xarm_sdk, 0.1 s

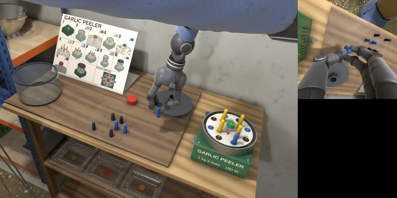R 668 -252 145, -17 8 -98, -62 77 17, 0, tips 0 -10 174, 15 15 178, -15 -2 172. Camera 114 -702 752, 57 53 -63, 72 -69 7
arm.set_servo_cartesian([667.6, -252.3, 144.7, 170.4, -4.7, -140.5])
arm.set_gripper_position(0)
arm.move_thumb(0.0, -9.7, 174.0)
arm.move_index(15.2, 15.0, 177.8)
arm.move_middle(-15.2, -2.0, 172.3)

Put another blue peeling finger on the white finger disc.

arm.set_servo_cartesian([690.9, -294.5, 167.1, 170.3, -4.7, -139.0])
arm.move_thumb(0.0, 24.4, 152.0)
arm.move_index(15.2, -21.9, 157.8)
arm.move_middle(-15.2, -20.8, 160.3)
